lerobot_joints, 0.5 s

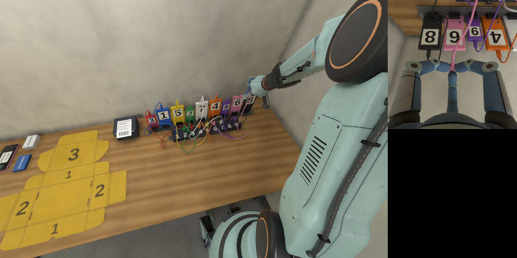R joints 28 19 110 -113 -21 34, 542 -216 1012, 61 -1 -79, 40 87 30, 10, tips 0 -14 132, 11 8 133, -10 6 131. Torso joints 270. Base. Camera 43 192 1509, 56 -14 -82, -24 -97 0
{"j1.pos": 28.3, "j2.pos": 19.1, "j3.pos": 109.7, "j4.pos": -113.1, "j5.pos": -21.1, "j6.pos": 34.2, "grip.pos": 7, "thumb_x.pos": 0.0, "thumb_y.pos": -14.1, "thumb_z.pos": 132.2, "index_x.pos": 11.0, "index_y.pos": 7.8, "index_z.pos": 132.5, "middle_x.pos": -9.5, "middle_y.pos": 5.9, "middle_z.pos": 130.9, "t1.pos": 269.8, "forward.pos": 0.0, "left.pos": 0.0, "turn_left.pos": 0.0}

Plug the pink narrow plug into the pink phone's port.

{"j1.pos": 25.5, "j2.pos": 27.0, "j3.pos": 103.1, "j4.pos": -114.7, "j5.pos": -19.2, "j6.pos": 37.6, "grip.pos": 5, "thumb_x.pos": 0.0, "thumb_y.pos": -12.9, "thumb_z.pos": 131.9, "index_x.pos": 9.5, "index_y.pos": 5.7, "index_z.pos": 131.2, "middle_x.pos": -10.5, "middle_y.pos": 5.9, "middle_z.pos": 131.9, "t1.pos": 269.7, "forward.pos": 0.0, "left.pos": 0.0, "turn_left.pos": 0.0}
